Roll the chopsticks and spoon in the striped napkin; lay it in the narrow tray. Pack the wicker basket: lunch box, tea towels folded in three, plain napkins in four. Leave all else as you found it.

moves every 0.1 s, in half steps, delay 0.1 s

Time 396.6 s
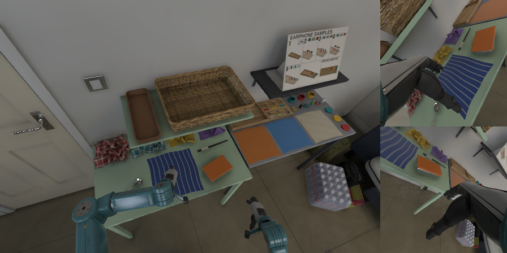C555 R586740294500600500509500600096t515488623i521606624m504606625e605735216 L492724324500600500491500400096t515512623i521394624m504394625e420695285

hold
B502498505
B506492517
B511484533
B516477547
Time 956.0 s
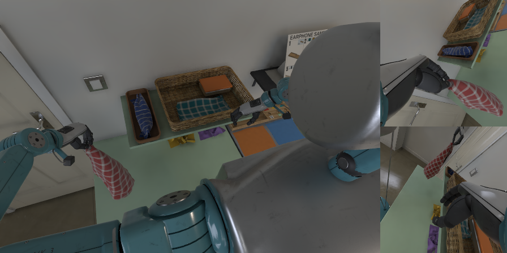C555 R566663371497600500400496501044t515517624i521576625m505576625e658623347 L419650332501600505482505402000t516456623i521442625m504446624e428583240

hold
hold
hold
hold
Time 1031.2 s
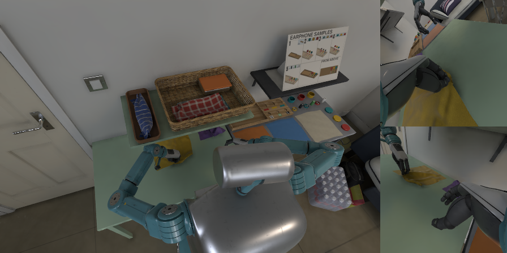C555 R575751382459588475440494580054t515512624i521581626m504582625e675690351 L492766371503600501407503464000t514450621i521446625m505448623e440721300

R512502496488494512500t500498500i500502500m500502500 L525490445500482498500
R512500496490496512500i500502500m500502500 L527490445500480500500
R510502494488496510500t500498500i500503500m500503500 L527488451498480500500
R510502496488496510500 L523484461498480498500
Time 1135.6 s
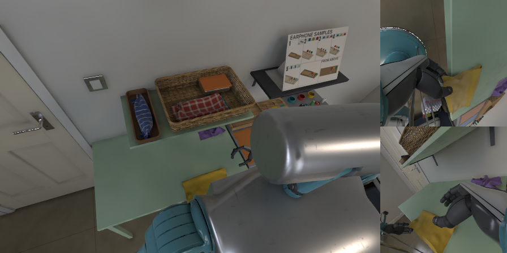C555 R578736361427541445439500580044t515518624i521576626m504576625e655678317 L516774314556500583509401493023t515473624i521434625m504435625e475686247

L502498502496482490500
L502498502496482490500
L502498500494482488500
L500498502494482488500
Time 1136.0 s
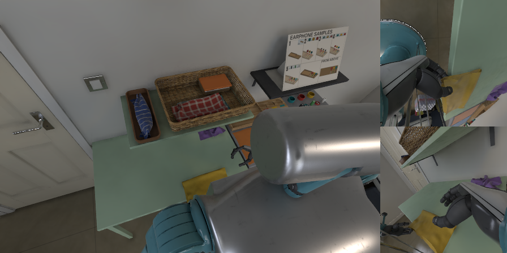C555 R579736361427541445439500580044t515518624i521576626m504576625e655678317 L516774314546499589504400497023t515473624i521434625m504435625e478686244

L502500500496482490500
L502500502496482492500t500498501i500502500m500502500
Lt500498500
L500502500498496498500t501492499i500506499m500504499
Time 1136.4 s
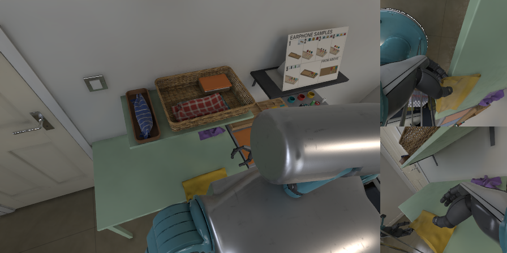C555 R578736361427541445439500580044t515518624i521576626m504576625e655678317 L516774315533500594496400501023t515472624i521434625m504435626e481686242

L500504500t501484496i500511497m500506498
Lt501485496i500511497m500506498
L502502500t502483494i499512496m500507498
L500504500t499505502i500497502m500501501
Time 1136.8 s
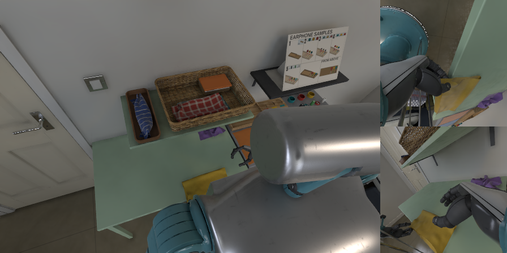C555 R578736361427541445439500580044t515518624i521576626m504576625e655678317 L516774315532500595495400502001t516459622i521445623m504441624e482686242

L500504500t500502501i500499501m500499501
L500504500t501492497i500506498m500502499
L500504500t502481492i499513494m500506497
L500504500t502482492i499512495
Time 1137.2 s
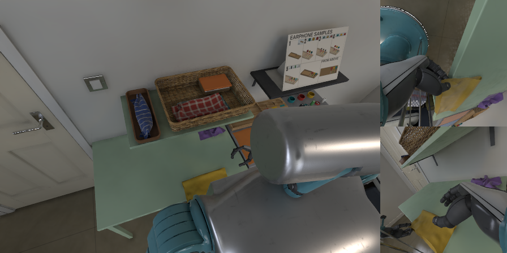C555 R578736361427541445439500580044t515518624i521576626m504576625e655678317 L516775315532500595495400502000t516459622i521445624m504443624e482687242

L500504500
L500504500i500513495m500504499
Lt502482493
L500502500
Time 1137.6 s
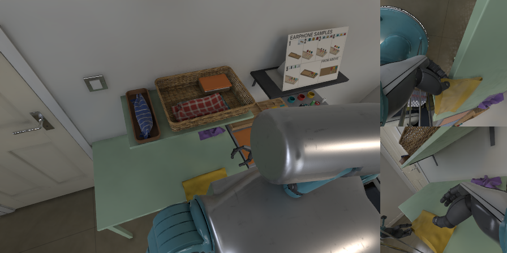C555 R578736361427541445439500580044t515518624i521576626m504576625e655678317 L516776315532500595495400502000t516458622i521445624m504446623e483687243

Lt502482492i498514494m501505498
L500500500t502482492
Lt502485494i498513496m501505499
Li499513495
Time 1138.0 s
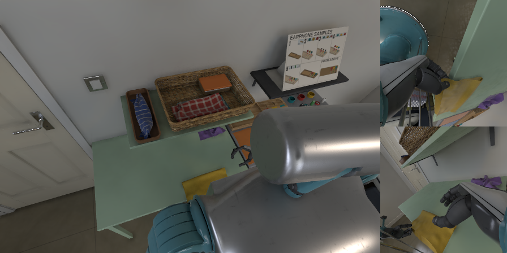C555 R578736361427541445439500580044t515518624i521576626m504576625e655678317 L516776315532500595495400502000t515457622i521445624m504446623e483687244

Lt503483493i499514495m500505498
Lt503482492i499514494m500505497
Lt503481492i499515494
Lt503480491i500515493m500506497
L502500496i500516493
L502498492t503479490
L502498492
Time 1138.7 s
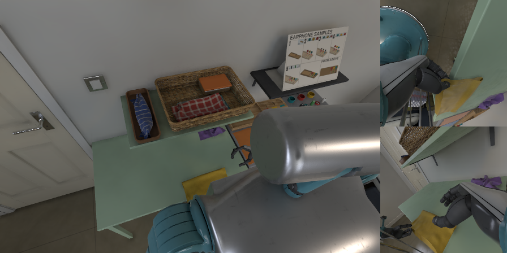C555 R578736361427541445439500580044t515518624i521576626m504576625e655678317 L516776314532500595495400502000t515457623i522446625m504447624e483687243

L502500494
L502500496
L502500496
L500498498t502485494i499511495m501504498
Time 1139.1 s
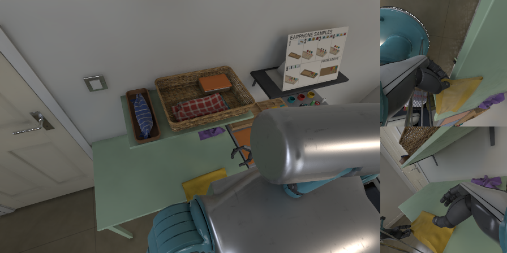C555 R578736361427541445439500580044t515518624i521576626m504576625e655678317 L517776313532500595495400502000t515457623i521446625m504447624e483687242

L500496500t501498499i499503498m501498500
L500496500t500507501i500496500m500494501
L500496500t500508502
L500496500t500512502i500492501m500493501
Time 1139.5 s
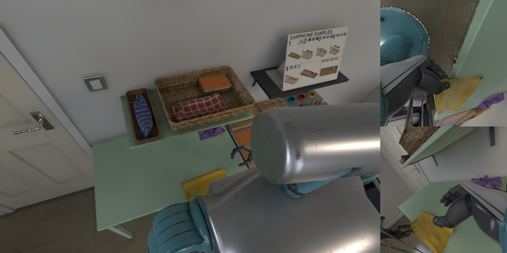C555 R578736361427541445439500580044t515518624i521576626m504576625e655678317 L517775313532500595495400502002t515460623i521444624m504443624e483687242

L500496500t500506501i500496501m500497501
L500496500t500506500i500495500m500495500
L500496500i500497500
L502498502t500502500
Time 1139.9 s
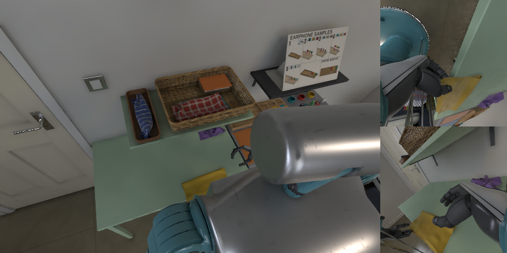C555 R578736361427541445439500580044t515518624i521576626m504576625e655678317 L517774313532500595495400502017t515469624i521438625m504437625e482686241

L502500506
L502500510
L504500510
L504500508
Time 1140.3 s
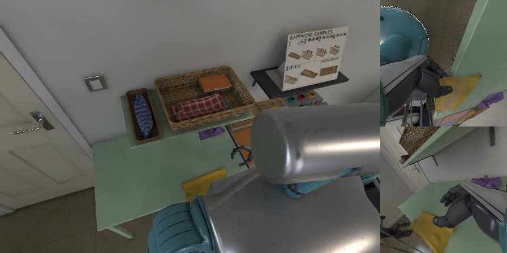C555 R578736361427541445439500580044t515518624i521576626m504576625e655678317 L517774314532500595495400502020t515471625i521436625m504436625e482686241

L502502506t500498500i500502500m500502500
Lt501495499m500501500
L500504502t500497500m500501500
Lt500497499i500502499
